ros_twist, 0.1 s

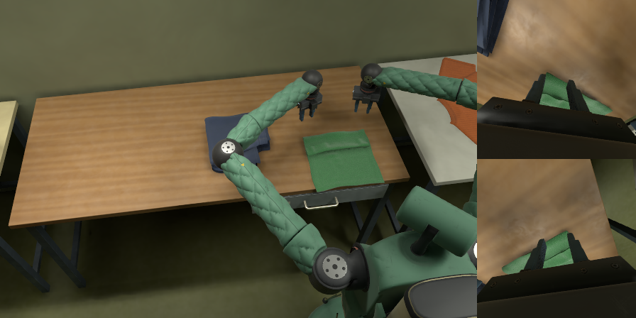R 847 -123 240, -4 -1 -100, -32 -95 2, 42. L 845 136 240, -4 1 -100, 34 -94 -2, 42. Base. Camera -417 586 1656, 60 -6 -80, -13 -99 -2

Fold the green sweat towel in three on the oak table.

right_twist: {linear: {x: -0.028, y: -0.014, z: 0.001}, angular: {x: 0.00, y: 0.05, z: -0.65}}
right_gripper: {position: 0.042}
left_twist: {linear: {x: -0.027, y: 0.016, z: 0.001}, angular: {x: 0.01, y: 0.08, z: 0.63}}
left_gripper: {position: 0.042}
cmd_vel: {linear: {x: 0.000, y: 0.000}, angular: {z: 0.00}}
